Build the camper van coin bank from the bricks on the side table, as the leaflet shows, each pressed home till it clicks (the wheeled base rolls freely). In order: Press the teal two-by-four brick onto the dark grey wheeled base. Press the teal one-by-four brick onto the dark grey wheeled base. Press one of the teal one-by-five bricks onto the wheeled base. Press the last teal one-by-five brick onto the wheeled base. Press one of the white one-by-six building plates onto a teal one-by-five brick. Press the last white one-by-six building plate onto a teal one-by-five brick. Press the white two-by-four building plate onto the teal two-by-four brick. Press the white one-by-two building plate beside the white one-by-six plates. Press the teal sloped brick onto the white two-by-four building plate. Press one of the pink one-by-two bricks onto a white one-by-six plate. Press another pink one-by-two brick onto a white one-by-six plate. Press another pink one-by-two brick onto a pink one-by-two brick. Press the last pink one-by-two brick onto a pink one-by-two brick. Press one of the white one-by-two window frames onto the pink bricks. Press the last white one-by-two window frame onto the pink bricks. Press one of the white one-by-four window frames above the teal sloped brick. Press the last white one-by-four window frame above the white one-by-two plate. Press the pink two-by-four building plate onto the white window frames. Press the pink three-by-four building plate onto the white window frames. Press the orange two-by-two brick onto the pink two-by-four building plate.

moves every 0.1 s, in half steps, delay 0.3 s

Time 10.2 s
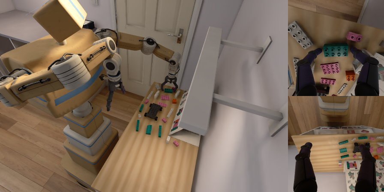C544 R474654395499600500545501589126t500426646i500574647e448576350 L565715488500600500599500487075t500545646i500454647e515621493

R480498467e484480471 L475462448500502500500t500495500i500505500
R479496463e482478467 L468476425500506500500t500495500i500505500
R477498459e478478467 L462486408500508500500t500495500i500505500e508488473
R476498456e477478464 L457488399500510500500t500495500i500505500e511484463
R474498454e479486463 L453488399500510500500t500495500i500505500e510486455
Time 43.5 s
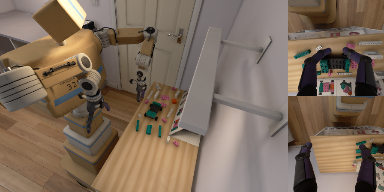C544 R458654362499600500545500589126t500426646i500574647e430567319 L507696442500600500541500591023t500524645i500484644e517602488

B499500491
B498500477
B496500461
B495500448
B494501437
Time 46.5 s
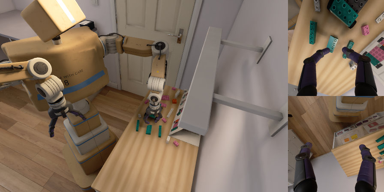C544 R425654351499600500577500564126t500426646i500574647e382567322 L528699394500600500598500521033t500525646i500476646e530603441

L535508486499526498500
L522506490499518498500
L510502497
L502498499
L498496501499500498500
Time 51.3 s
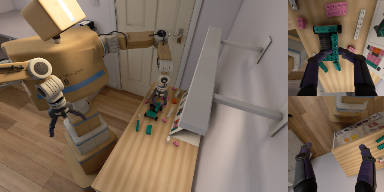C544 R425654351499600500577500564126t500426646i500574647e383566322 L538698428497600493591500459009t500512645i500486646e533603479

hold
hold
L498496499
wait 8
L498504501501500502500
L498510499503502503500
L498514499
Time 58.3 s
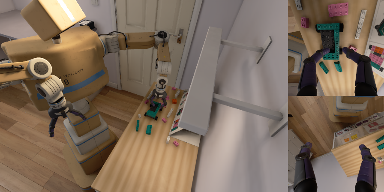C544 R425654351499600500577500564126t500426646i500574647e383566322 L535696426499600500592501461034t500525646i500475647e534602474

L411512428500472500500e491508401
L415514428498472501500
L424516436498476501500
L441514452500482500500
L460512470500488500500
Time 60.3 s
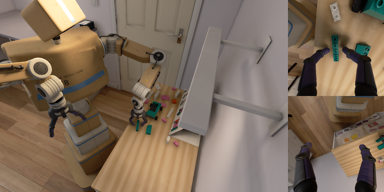C544 R425654351499600500577500564126t500426646i500574647e383567322 L504714399500600500600500492034t500525646i500475647e528614437

Lt500495500i500506500
hold
Lt500495500
Lt500495500i500506500
Lt500495500i500506500
Lt500495500i500506500
Lt500495500i500506500
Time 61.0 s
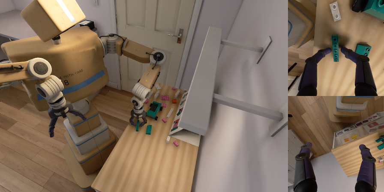C544 R425654351499600500577500564126t500426646i500574647e383567322 L504714399500600499600500492024t500521646i500480647e528615437

Lt500495500i500506500
L499490502t500494498i500509496
L497480503t500484492i500525487
L499462504t500474485i500538475e502472499
L504440507502502499500t500472483i500540472
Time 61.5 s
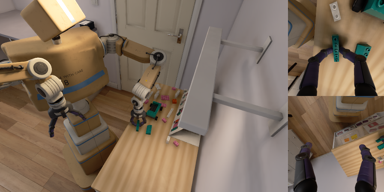C544 R425654351499600500577500564126t500426646i500574647e383567322 L504714399500600499600500492013t500515647i500486648e528615437

L510434520502506499500t500472484i500540473
L518442534502512499500
L531456550504518499500i500541473
L541472565506522498500
L550484579506526498500
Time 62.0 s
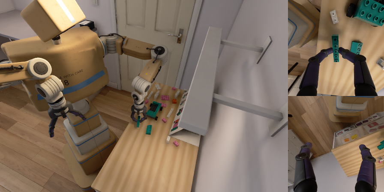C544 R425654351499600500577500564126t500426646i500574647e383567322 L505703401500600500600500490009t500513645i500487646e530607440

L557490590506528498500
L554494589506524498500
L548498582506520498500
L539502566506516498500e499498563
L527506542504510499500
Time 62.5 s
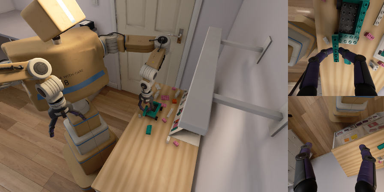C544 R425654351499600500577500564126t500426646i500574647e383567322 L517696419502600503595499470009t500513645i500487646e534602460

L513504523
hold
hold
L498498499
hold
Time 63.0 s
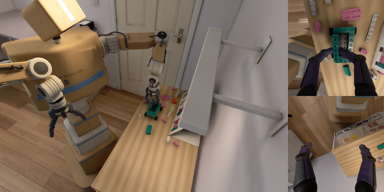C544 R425654351499600500577500564126t500426646i500574647e382567322 L527698434502600506591500459009t500512645i500487646e534603475

hold
hold
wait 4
L498502501501502502500
L499510498501502504500
L499512498503500503500
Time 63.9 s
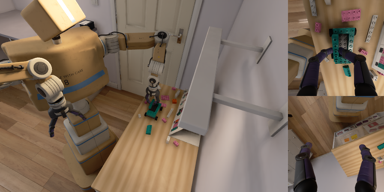C544 R425654351499600500577500564126t500426646i500574647e383567322 L527698434503600506591500459009t500512645i500487646e534603475

L498510499
L495506497
L495500497
L498498499496500501500
L498498501492500502500
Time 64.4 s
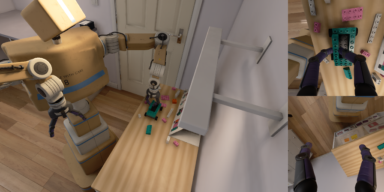C544 R425654351499600500577500564126t500426646i500574647e383567322 L527701433501600508591503458009t500512645i500487646e534604473

L499500502490500503500
L496502501490500503500
L496502501
L496502499
L498502501
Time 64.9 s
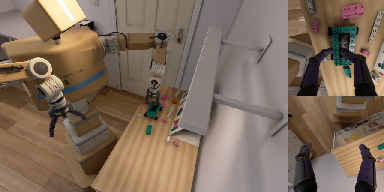C544 R425654351499600500577500564126t500426646i500574647e383567322 L527702433499600502591502458009t500512645i500487646e533605476

hold
hold
hold
hold
hold
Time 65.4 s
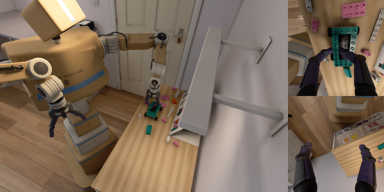C544 R425654351499600500577500564126t500426646i500574647e383567322 L527703433498600501591502458009t500512645i500487646e533606478

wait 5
L498502501
L498508501
L496508501
L496508501
L498510501
L498512501500500500500
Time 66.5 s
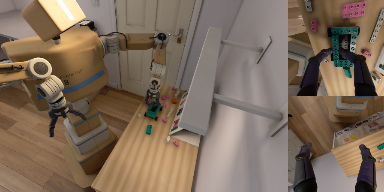C544 R425654351499600500577500564126t500426646i500574647e383567322 L527704433498600501591502458009t500512645i500487646e533606478

L498516501
L498520501
L497516503
hold
L498514507501500502500
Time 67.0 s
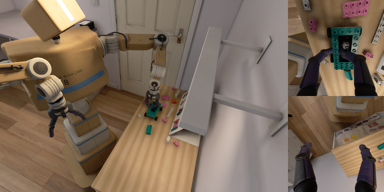C544 R425654351500600500577500564126t500426646i500574647e383567322 L527706433498600501591502458008t500512645i500487646e533607477

L498512507
L497504505
L497496505
L499494502
hold
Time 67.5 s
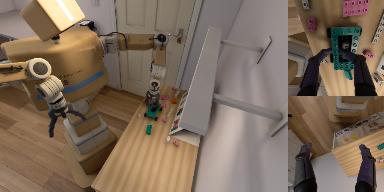C544 R425654351499600500577500564126t500426646i500574647e383567322 L527707433498600501591502458008t500512644i500487646e533608477

L496496501
hold
hold
hold
Lt500479489i500532481
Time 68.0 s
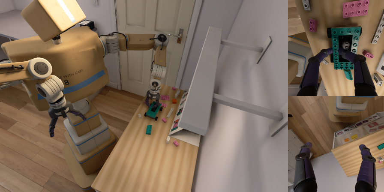C544 R425654351499600500577500564126t500426646i500574647e383567322 L527706433498600501591503458009t500512645i500487646e533607477

Lt500493497i500512495
Lt500501500i500499500
Lt500503500i500497500
Lt500505500i500496500
Lt500508500i500492500
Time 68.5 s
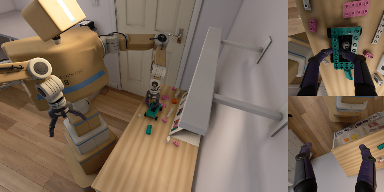C544 R425654351499600500577500564126t500426646i500574647e383567322 L527706433498600501591503458009t500513645i500487647e533607477

hold
Lt500504501i500496500
L498494501
L498486501
L498474501
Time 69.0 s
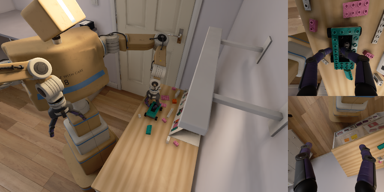C544 R425654351499600500577500564126t500426646i500574647e383567322 L527706433498600501591503458025t500521645i500479647e533607477

L502460499
L512454499
L536466496500502500500
L559484494499504498500
L573496492499506498500e503488482
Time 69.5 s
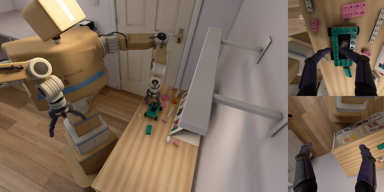C544 R425654351499600500577500564126t500426646i500574647e383567322 L527702433498600501591502458028t500522646i500478647e533606479

L577498493499506498500e504490476
L560500493
L534502496501502496500
L515500500501502496500
L502498501499502498500
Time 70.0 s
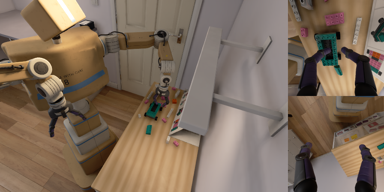C544 R425654351499600500577500564126t500426646i500574647e383567322 L543698431498600500589502455028t500522646i500478647e533603477

L498496501
hold
hold
Lt500507502i500493502
Lt500521504i500476504
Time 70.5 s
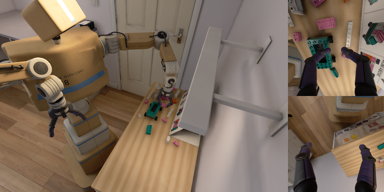C544 R425654351499600500577500564126t500426646i500574647e382567322 L548698431499600500588501453028t500522646i500478647e533603476

Lt500541502i500460502
Lt500542499i500457498
Lt500531496i500468496
Lt500516496
Li500493498
hold
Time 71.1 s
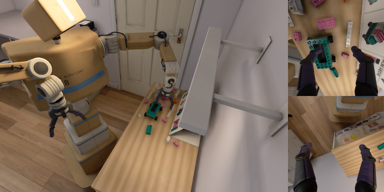C544 R425654351499600500577500564126t500426646i500574647e382567322 L548698431499600500588501453099t500559650i500444651e533603476

hold
L506496500t500494500i500505499
L520498498t500487500i500512500
L540500495t500488500
L555502495500502500500t500490500i500511500
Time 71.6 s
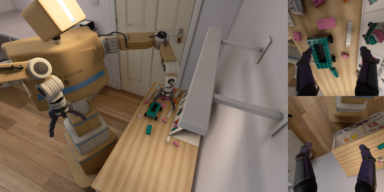C544 R425654351499600500577500564126t500426646i500574647e382567322 L548698431499600500589501453126t500575646i500426647e533603476

L551516496499504498500t500493500i500511500
L538530495t500495500i500511500
L518528497499502496500t500495500i500511500
L504522499t500494500i500511499
L499512502499502498500t500493500i500511495
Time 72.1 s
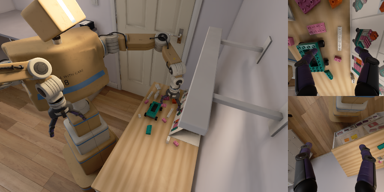C544 R425654351499600500577500564126t500426646i500574647e382567322 L559701430499600500588501452101t500559646i500442647e534604470

Lt500492500i500512490
Lt500492499i500513485
Lt500492496i500511488
Lt500492493i500510493
Lt500492490i500510498
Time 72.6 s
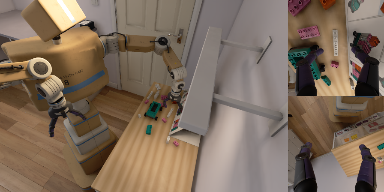C544 R425654351499600500577500564126t500426646i500574647e382567322 L562706430500600500587500451073t500550646i500460642e534607467

Lt500488487i500513499
Lt500490490i500512499
Lt500492495i500512500
Lt500495498i500505500
Lt500495500i500505500
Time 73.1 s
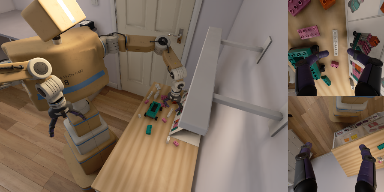C544 R425654351499600500577500564126t500426646i500574647e382567322 L562706430500600500587500451042t500535636i500477631e534607467

Lt500495500
Lt500487500
Lt500487500
Lt500497498i500506497
Lt500500499i500501500
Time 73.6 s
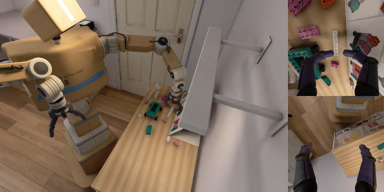C544 R425654351499600500577500564126t500426646i500574647e382567322 L562706430500600500587500451020t500525630i500488630e534607467

Lt500498500i500500501
L496502499
L496510501t500498500i500499500
L496524501t500499500i500499500
L496538501t500498500
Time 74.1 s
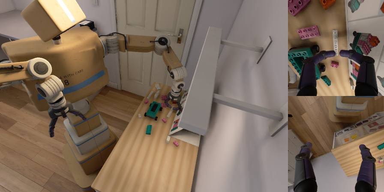C544 R425654351499600500577500564126t500426646i500574647e382567322 L562706430500600500587500451009t500516629i500491630e534607467

L496542501
L496536501
L496524501
L498514501
L496504501
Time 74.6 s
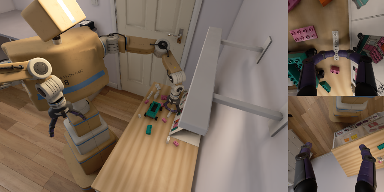C544 R425654351499600500577500564126t500426646i500574647e382567322 L562714430500600500587500451006t500512630i500490630e534612465

L496500501
Lt500501501
Li500499501
Lt500499501i500501501
Lt500496501i500504501
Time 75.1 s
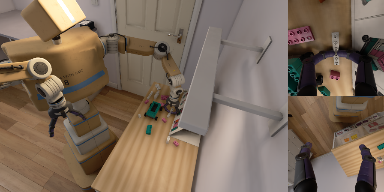C544 R425654351499600500577500564126t500426646i500574647e382567322 L562718430500600500587500451004t500511629i500490630e534614463

hold
Lt500501500i500501500
Lt500499498i500504497
Lt500498498i500505497
hold
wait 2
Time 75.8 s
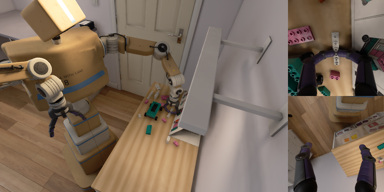C544 R425654351499600500577500564126t500426646i500574647e383567322 L562718430500600500587500451004t500510629i500490630e534614463

L496496501
L496490501
L498484501i500504498
L498478501t500499499i500502499
L496482501
hold
L496494499
hold
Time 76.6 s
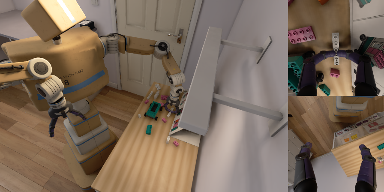C544 R425654351499600500577500564126t500426646i500574647e382567322 L562716430500600500587500451002t500510629i500492630e534613464

hold
L498490501
L498480501
L494462502500498500500
L490444501
L477440500500498500500
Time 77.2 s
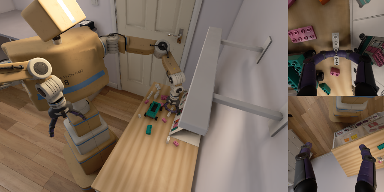C544 R425654351499600500577500564126t500426646i500574647e382567322 L562715430500600500587500451002t500510629i500492630e534612465

L463448502502496499500
L447466503502494499500t500498499
L432480501500492500500i500503499e496486522
L426492502500492500500
L426498502501492502500t500497499i500504498
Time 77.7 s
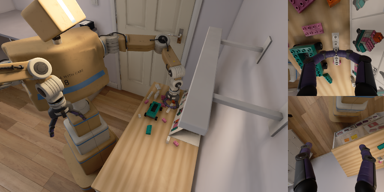C544 R425654351499600500577500564126t500426646i500574647e382567322 L558703430501600500588499453002t500510629i500492630e534606471

L442502502
L461502501500498500500t500498500i500502499
L477500500500498500500
hold
hold
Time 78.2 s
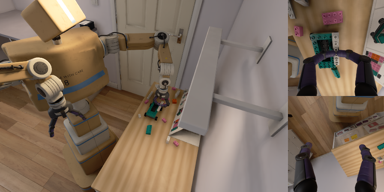C544 R425654351499600500577500564126t500426646i500574647e382567322 L541701430501600500591499458002t500510630i500492630e534605476

hold
hold
hold
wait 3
L498504501496500495500
L496510501493502490500t500498498
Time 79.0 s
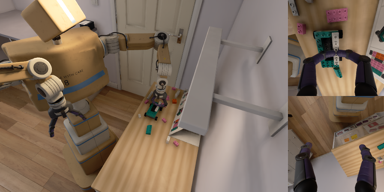C544 R425654351499600500577500564126t500426646i500574647e382567322 L538702430501600500591499459002t500510630i500491630e533605476

L496510501i500503498
L496508501499500496500
L498510501
L498514501
L498518501
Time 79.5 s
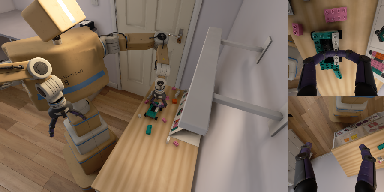C544 R425654351499600500577500564126t500426646i500574647e382567322 L539704430506600497591494459002t500510630i500491630e533606478

L499520502t500497500i500505500
L499516504i500505500
Lt500496500i500507499
L499504504
L497494505t500495499i500508499
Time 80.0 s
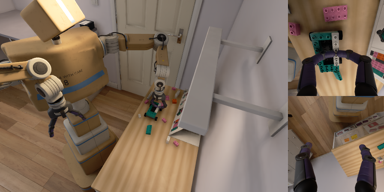C544 R425654351500600500577500564126t500426646i500574647e383567322 L538706430506600497591493459003t500510628i500491628e533607477

L497494503
Li500508497
L498496501i500507497
Li500507496
Lt500496497
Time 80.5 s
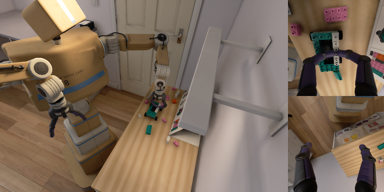C544 R425654351499600500577501564126t500426646i500574647e383567322 L539705430506600497591493459002t500510630i500492630e533607478

Lt500497498i500504498
Lt500498499i500502499
Lt500499500i500501500
Lt500501500i500499500
Lt500503500i500497500
hold
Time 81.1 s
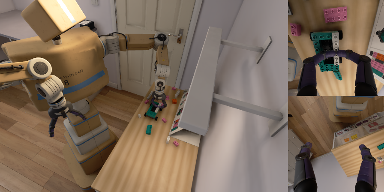C544 R425654351499600500577500564126t500426646i500574647e382567322 L539705430506600497591493459002t500510630i500492630e533607478

Li500498500
L496496501
L496486501
L496476501
L495468505500496500500
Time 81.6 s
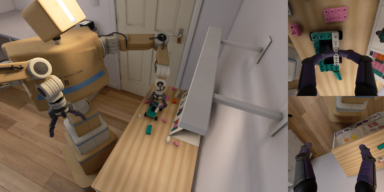C544 R425654351499600500577500564126t500426646i500574647e382567322 L539705430506600497591493459007t500512630i500489630e533607478

L495466512500490500500i500499501
L491470521498480501500
L489476528499470502500
L488484532501464502500
L489488534501462502500
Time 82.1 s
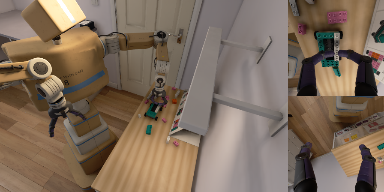C544 R425654351499600500577500564126t500426646i500574647e382567322 L538699432506600497593493464007t500513630i500489630e533605481

L489490534501462502500
L487490535501462502500
L487492535501462502500
L488492537501460502500
L488492537499460502500
